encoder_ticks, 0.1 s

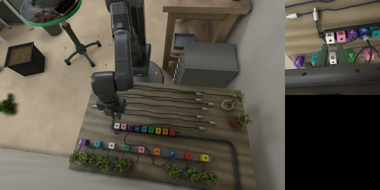R joints -12 27 64 -3 76 16, 624 40 112, 23 0 -97, 6 100 2, 20. Torso joints 254. Base. Camera 785 221 740, -40 -11 -91, -11 99 -7
1915,2352,2776,2017,2912,2227,20,254,0,0,2048

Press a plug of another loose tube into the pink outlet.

1942,2399,2695,2043,3045,2201,20,254,0,0,2048
